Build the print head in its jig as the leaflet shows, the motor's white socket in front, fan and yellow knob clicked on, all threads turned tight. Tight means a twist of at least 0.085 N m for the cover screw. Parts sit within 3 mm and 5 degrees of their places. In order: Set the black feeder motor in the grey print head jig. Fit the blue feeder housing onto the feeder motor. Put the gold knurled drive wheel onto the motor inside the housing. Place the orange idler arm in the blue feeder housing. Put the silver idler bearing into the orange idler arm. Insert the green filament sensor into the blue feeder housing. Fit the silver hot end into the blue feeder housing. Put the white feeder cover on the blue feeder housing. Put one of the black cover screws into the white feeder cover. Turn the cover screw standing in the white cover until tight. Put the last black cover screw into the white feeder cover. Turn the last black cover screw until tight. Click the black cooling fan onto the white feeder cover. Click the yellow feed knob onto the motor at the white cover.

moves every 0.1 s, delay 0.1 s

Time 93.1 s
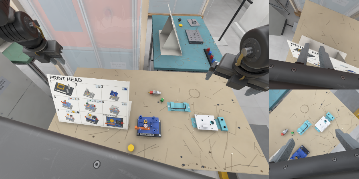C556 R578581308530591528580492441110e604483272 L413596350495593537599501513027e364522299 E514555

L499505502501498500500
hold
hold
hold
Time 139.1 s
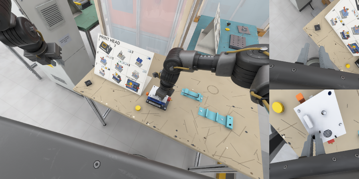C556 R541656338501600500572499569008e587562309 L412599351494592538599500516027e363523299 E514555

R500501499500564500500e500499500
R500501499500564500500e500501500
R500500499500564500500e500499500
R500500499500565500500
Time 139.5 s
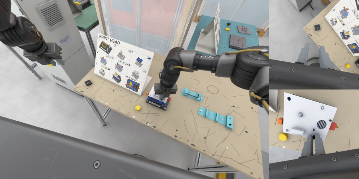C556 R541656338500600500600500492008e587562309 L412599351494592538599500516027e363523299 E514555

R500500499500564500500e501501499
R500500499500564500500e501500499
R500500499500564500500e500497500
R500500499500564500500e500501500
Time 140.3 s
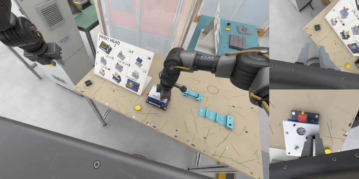C556 R541656338500600500469500405008e588563308 L412599351494592538599500516027e363523299 E514555

R500500499500564500500
R500500500500564500500e498500501
R500500500500564501500
R500500500500560500500e502505498
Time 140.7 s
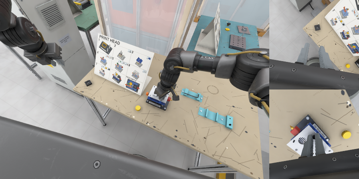C556 R541656338500600500408500460008e587563308 L412599351494592538599500516027e363523299 E514555

R500500500500540500500
R500500500500518500500
hold
hold
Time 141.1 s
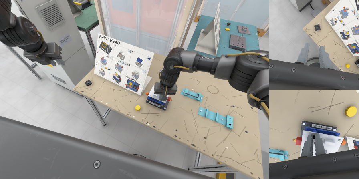C556 R540656338500600500400500505008e588565308 L412599351494592538599500516027e363523299 E514555

hold
R500500500500500500510
R500500500500500500505
hold
R500500499
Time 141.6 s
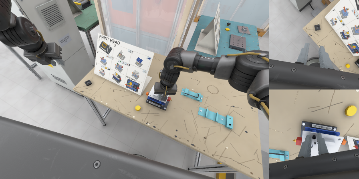C556 R541656338500600500400500506013e588565308 L412599351494592538599500516027e363523299 E514555

R500500499500487500500
R500500499500465500500
R500500500500445500500e498485502
R500500500500437500500
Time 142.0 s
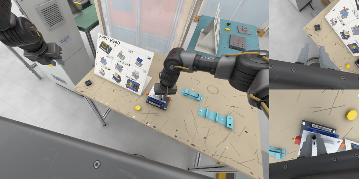C556 R540656338500600500401500488013e588565308 L412599351494592538599500516027e363523299 E514555

R500500500500435500500
R500499500500435500500e495484503
R500499500500435500500
R500500500500436500500e492482503
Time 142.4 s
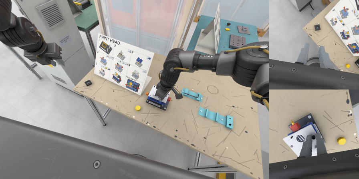C556 R540656338500600500453500412013e585557310 L412599351494592538599500516027e363523299 E514555

R500500500500436500500
R501500499500436500500
R501500500500436500500e491482503
R501500500500435500500
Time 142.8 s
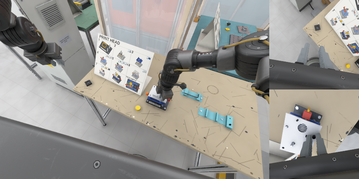C556 R540657338500600500525500403013e583552310 L412599351494592538599500516027e363523299 E514555

R500499500500435500500e492489501
R500499499500436500500e498497500
R500500500500435500500e501501500
R501500500500435500500e500500500
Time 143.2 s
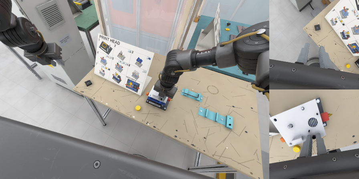C556 R541657338500600500594500465013e580548311 L412599351494592538599500516027e364523299 E514555

R501501500500436500500e502503500
R500499500500436500500e501501500
R500501499500436500500e500500500
R500500500500435500500e498499500
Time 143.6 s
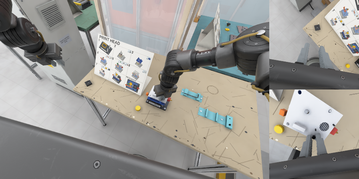C556 R541657338500600500593500538013e581549311 L412599351494592538599500516027e363523299 E514555

R500500500500435500500e497498500
R500499501500435500500e498499500
R500500500500436500500e502503500
R500500500500436500500e501501500
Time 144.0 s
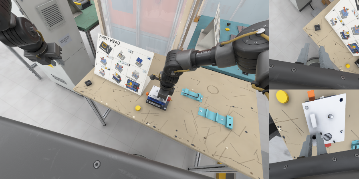C556 R541657338500600500532500595013e580547311 L412599351494592538599500516027e363523299 E514555

R500500500500435500500e501501500
R500501499500435500500
R500499500500448500487
R500500500500471500500
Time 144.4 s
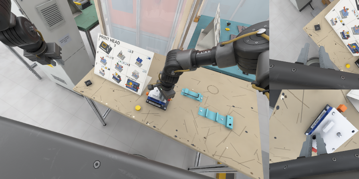C556 R540657338500600500441500581013e579546311 L412598351494592538599500516027e363523299 E514555

hold
hold
R500500500500513500500
R500500500500536500500
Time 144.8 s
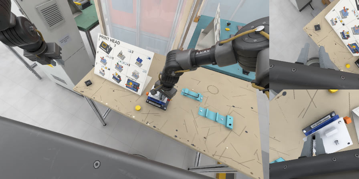C556 R540657338500600500429500570008e579545311 L412599351494592538599500516027e363523299 E514555

R500500500500556500500
R500500500500565500500
R501500499500565500500
R501500499500565500500
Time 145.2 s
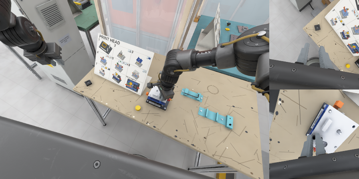C556 R540657338500600500493500600008e583552310 L412599351494592538599500516027e363523299 E514555

R500500499500565500500
R500500499500565500500
R500500499500565500500
R500500499500566500500e507514496
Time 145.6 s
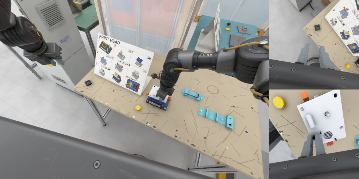C556 R541657338500600500563500577008e585557310 L412599351494592538599500516027e363523299 E514555

R500500499500566500500
R500500499500566500500
R500500499500565500500e503506498
R500500499500565500500e500501500
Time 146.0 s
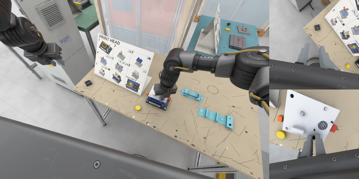C556 R541657338500600500600500501008e587563308 L412599351494592538599500516027e363523299 E514555

R500500499500565500500e499497501
R500500499500566500500e500500500
R500500499500565500500e500501500
R499500499500566500500e501501499
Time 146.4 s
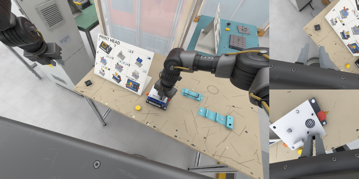C556 R541657338500600500566500425008e587563308 L412599351494592538599500516027e363523299 E514555

R499500499500566500500e501502499
R499500499500565500500e498499501
R499500499500566500500e501500499
R500500499500566500500e500499500
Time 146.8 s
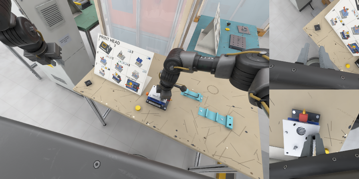C556 R541657338500600500474500403008e587563308 L412599351494592538599500516027e363523299 E514555

R500500500500565500500e501500499
R500500500500565500500e501500499
R499500500500565500500
R500500500500566500500
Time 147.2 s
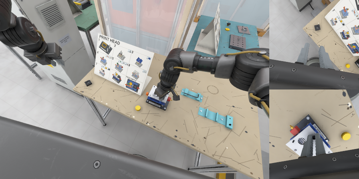C556 R541657338500600500415500447008e587564308 L412599351494592538599500516027e363523299 E514555

R500500500500553500500e503510497
R500500500500530501500
hold
hold
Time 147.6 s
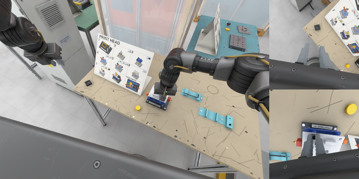C556 R540657338500600500401500513008e588567308 L412599351494592538599500516027e363523299 E514555

R500500500500500500500
hold
R500500500500500500510
R500500500500500500504
hold
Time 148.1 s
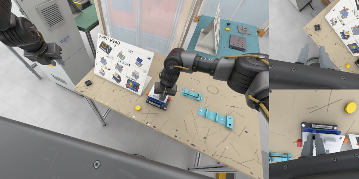C556 R541657338500600500401500514018e588567308 L412599351494592538599500516027e363523299 E514555

hold
R500500500500496500500
R500500500500476500500
R500499500500453500500
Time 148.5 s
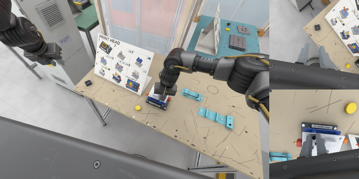C556 R540657338500600500400500505012e588567308 L412599351494592538599500516027e363523299 E514555

R500499499500439500500
R500500499500435500500e497483503
R500500500500435500500
R500500500500434500500
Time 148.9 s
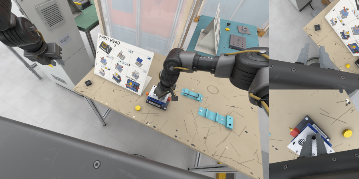C556 R541657338500600500429500429012e586561309 L412599351494592538599500516027e363523299 E514555

R500499499500435500500e495484503
R501499499500434500500
R501499500500434500500e493482503
R500500500500435500500
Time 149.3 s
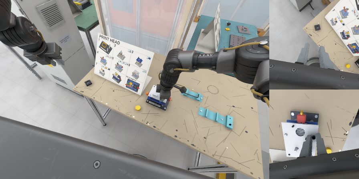C556 R540657338500600500508500400012e584555310 L412598351494592538599500516027e363523299 E514555

R500500500500434500500e489481502
R500500499500435500500
R501499500500434500500e492487501
R501499500500435500500e496494501 Le500500500
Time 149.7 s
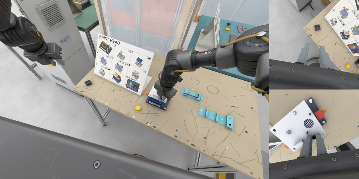C556 R541657338500600500581500442012e581549311 L412599351494592538599500516027e364523299 E514555

R501499500500435500500e499497500
R500500500500435500500e501501500
R500500500500435500500e501501500
R500500500500435500500e499499500
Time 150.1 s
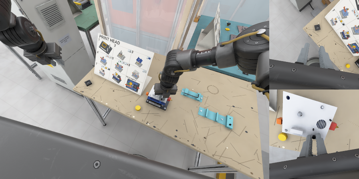C556 R540656338500600500599500514012e580548311 L412598351494592538599500516027e363523299 E514555

R500499500500435500500e500499500
R500500500500435500500e500500500
R500500500500435500500e499499500
R501500500500434500500e500499500
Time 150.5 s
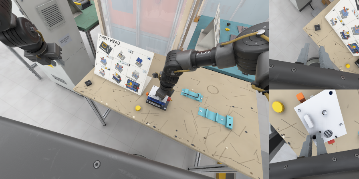C556 R541657338500600501545499589012e580548311 L412599351494592538599500516027e363523299 E514555

R500500499499434500500e499501500
R500499500500435500500e501500500
R500500500500435500500e501501500
R500500500500438500488
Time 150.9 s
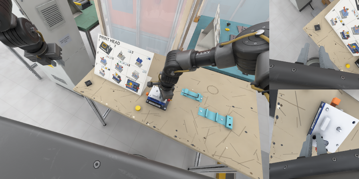C556 R541657338500600500472500596012e580548311 L412599351494592538599500516027e363523299 E514555

R500500499500458500500
R500499500500481500500
hold
R500499500500504500500
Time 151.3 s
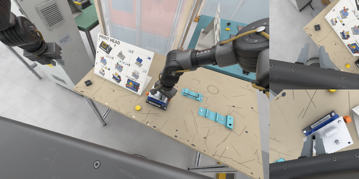C556 R541657338500600500431500572009e579546311 L412598351494592538599500516027e364523299 E514555

R500499500500524500500
R500499500500547500500
R500499500500562500500
R500500499500565500500
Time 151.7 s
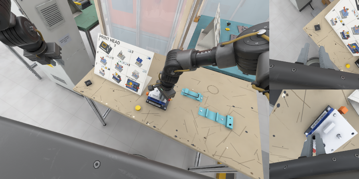C556 R540657338500600500474500596009e582550311 L412598351494592538599500516027e363523299 E514555

R500500499500565500500
R500500499500566500500
R500499499500565500500
R500499499500566500500
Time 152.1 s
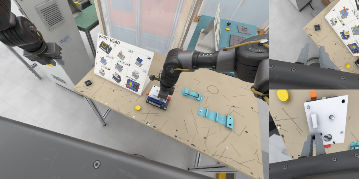C556 R541657338500600500557500582009e585557310 L412598351494592538599500516027e363523299 E514555

R500499499500565500500
R500499499500565500500
R500499499500566500500e504511497
R500500499500566500500e501505499
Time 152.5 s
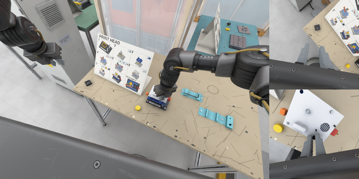C556 R541657338500600500599500510009e587563308 L412599351494592538599500516027e363523299 E514555

R500499499500566500500e500499500
R500499499500565500500e500502500
R500499499500565500500e500500500
R500499499500565500500e500501500
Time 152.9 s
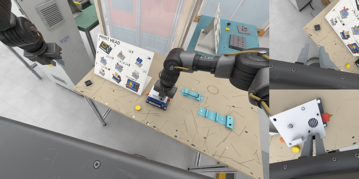C556 R541657338500600500572500431009e587564308 L412599351494592538599500516027e363523299 E514555

R500499499500565500500e500498500
R500499499500566500500e502500499
R500499499500566500500e499499501
R500499499500566500500e499499501
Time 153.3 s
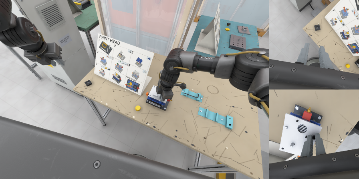C556 R541657338500600500493500400009e587564308 L412599351494592538599500516027e363523299 E514555

R500499499500565500500e500501500
R500499499500566500500e499498501
R500499500500565500500e500500500
R500499500500565500500e499498501
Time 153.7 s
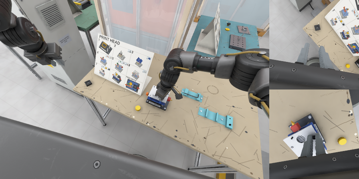C556 R541657338500600500420500440009e587563308 L412599351494592538599500516027e363523299 E514555

R500500500500566500500
R500500500501562500500e503507498
R500500500500542500500
R500499500500519500500
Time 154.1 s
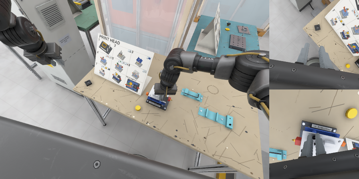C556 R540657338500600500401500513009e588566308 L412599351494592538599500516027e363523299 E514555

hold
hold
hold
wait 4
R500499499500500500510
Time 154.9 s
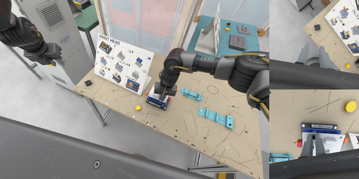C556 R541657338500600500401500517009e588566308 L412599351494592538599500516027e363523299 E514555

R500499499500500500504
R500499499500487500500
R500499500500464500500
R500499500500444500500
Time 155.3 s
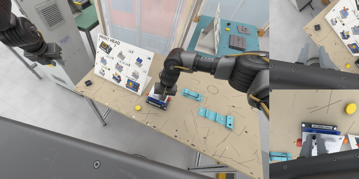C556 R540657338500600500400500506013e588566308 L412599351494592538599500516027e363523299 E514555

R500499500500436500500e496483503
R500500499500434500500
R500500500500434500500
R500500500500434500500e493482503
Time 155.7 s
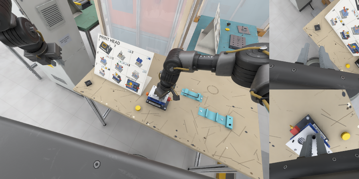C556 R540657338500600500437500423013e586559309 L412599351494592538599500516027e363523299 E514555

R501499500500435500500
R501499500500435500500
R500500499500434500500
R500500500500434500500e490483503
